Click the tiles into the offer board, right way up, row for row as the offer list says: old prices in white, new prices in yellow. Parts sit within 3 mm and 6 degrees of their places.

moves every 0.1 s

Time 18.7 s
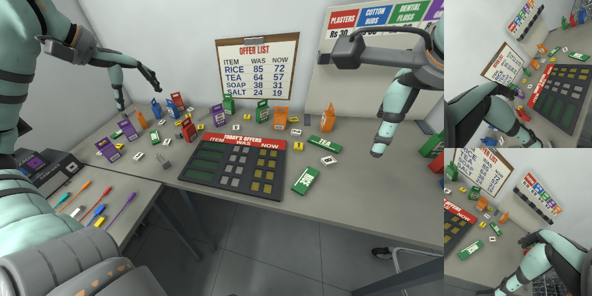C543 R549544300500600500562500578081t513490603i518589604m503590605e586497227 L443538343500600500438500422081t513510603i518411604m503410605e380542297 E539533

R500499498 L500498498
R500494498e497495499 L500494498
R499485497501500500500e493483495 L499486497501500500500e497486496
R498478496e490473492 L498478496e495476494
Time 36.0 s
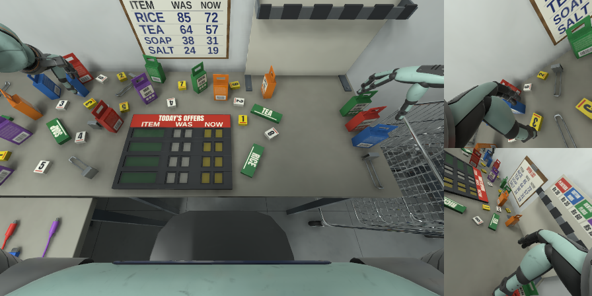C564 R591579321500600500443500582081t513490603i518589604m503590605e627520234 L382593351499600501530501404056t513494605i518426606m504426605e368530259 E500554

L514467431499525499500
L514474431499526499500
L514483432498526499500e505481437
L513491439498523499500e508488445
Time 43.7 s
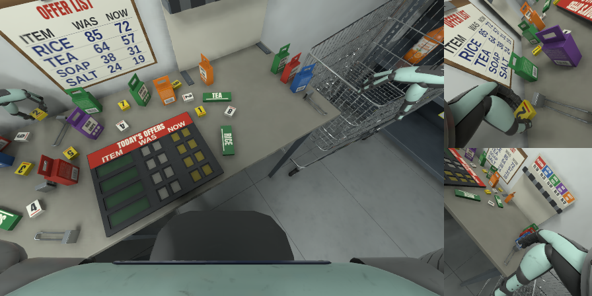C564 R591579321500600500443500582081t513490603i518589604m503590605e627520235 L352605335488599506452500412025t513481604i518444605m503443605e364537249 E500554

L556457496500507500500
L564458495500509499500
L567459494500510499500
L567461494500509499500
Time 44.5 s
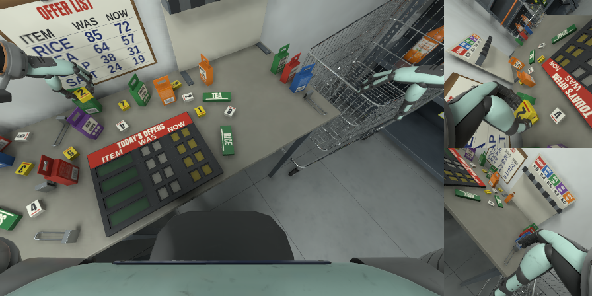C564 R591579321500600500443500582081t513490603i518589604m503590605e627520235 L409582331490599509430499428024t513481604i518444605m503443605e365527246 E500554

L567519495500509499500
L567528495500509499500e506527540
L567533494500509499500e511533545
L566534494500510499500e516539546
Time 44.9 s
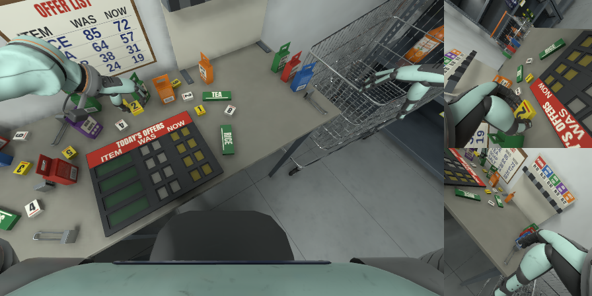C564 R591578321500600500443500582081t513490603i518589604m503590605e627520234 L439595329491599510421499439024t513481604i518444605m503443605e368538262 E500554

L564534494500509499500
L561533494501508499500
L548534494501507500500
L532531496500505500500
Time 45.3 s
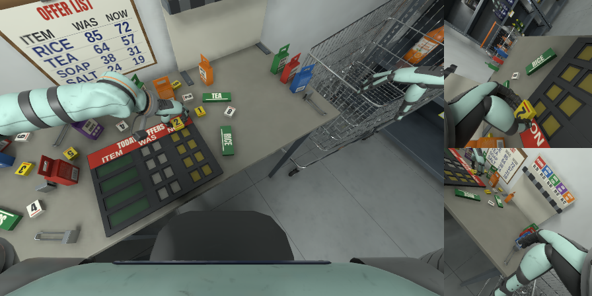C564 R591579321500600500443500582081t513490603i518589604m503590605e627520235 L463611328493599511414500448024t513481604i518444605m503443605e378557280 E500554

L516521498
L504511499
L499504498
hold
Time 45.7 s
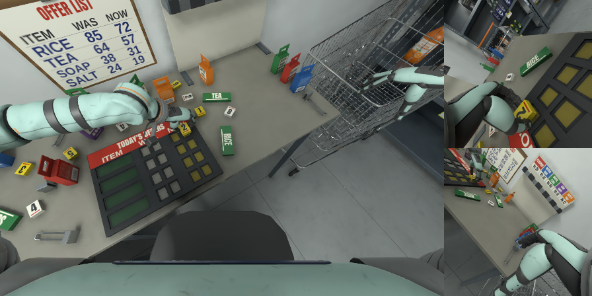C564 R591579321500600500443500582081t513490603i518589604m503590605e627520235 L466616328493599511414500449024t513481604i518444605m503443605e382562282 E500554

hold
hold
L499502500
L498506500500499499500
L499507499
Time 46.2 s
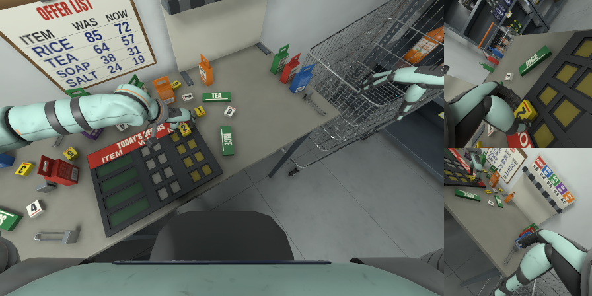C564 R591579321500600500443500582081t513490603i518589604m503590605e627520235 L465618328494599511414500449024t513481604i518444605m503443605e381563282 E500554

L499506499
L499504499
hold
hold
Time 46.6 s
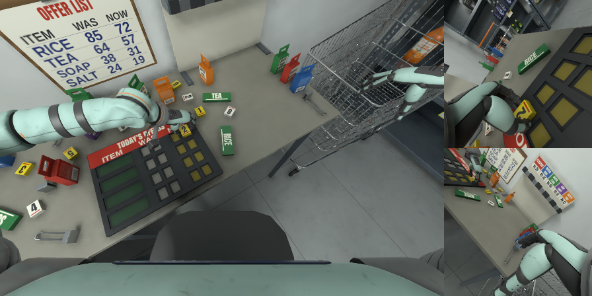C563 R591579321500600500443500582081t513490603i518589604m503590605e627520235 L465620328494599511414501448024t512481604i518444605m503443605e381565281 E500554

hold
L499500499t501488497i499507498m500504499
L499499499t500499500i500500501m500500501
Lt500501500i500499500m500499500
L500498500t500501500i500498500m500498500
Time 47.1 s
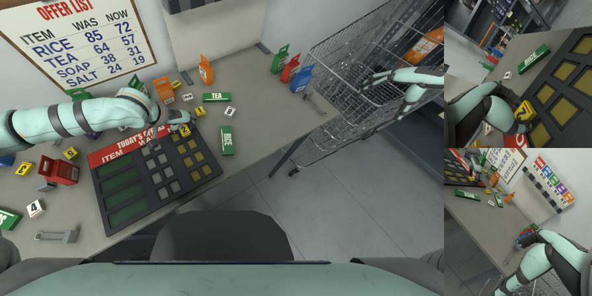C564 R591579321500600500443500582081t513490603i518589604m503590605e627520235 L465619328494599511414501448027t512483605i518443606m503442606e381565281 E500554

L500497500t500501500i500497500m500498500
L500496499t500502500i500497500m500497500
L499492498t500503500i500496500m500496500
L501489499t500501500
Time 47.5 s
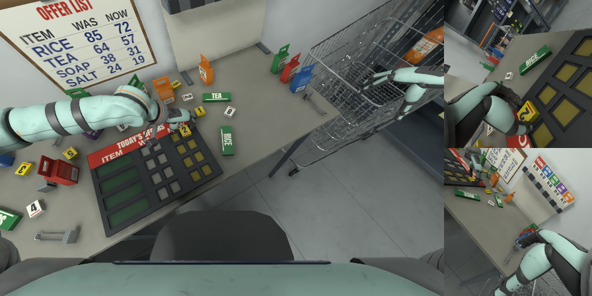C564 R591579321500600500443500582081t513490603i518589604m503590605e627520235 L465617328494599511414500448034t512485605i518439606m503438605e381564281 E500554

L509491505502501497500
L517495509503501495500i500499500
L512502506502500496500
L504508502
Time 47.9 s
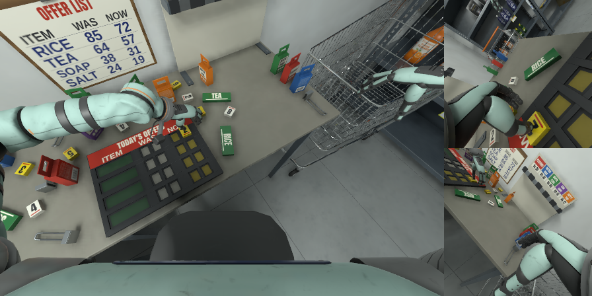C564 R591579321500600500443500582081t513490603i518589604m503590605e627520235 L471617331499599514414506449036t512486605i518437606m503437605e384566284 E500554

L500510499
L498513498t501498500
L498513500
Lt504498501
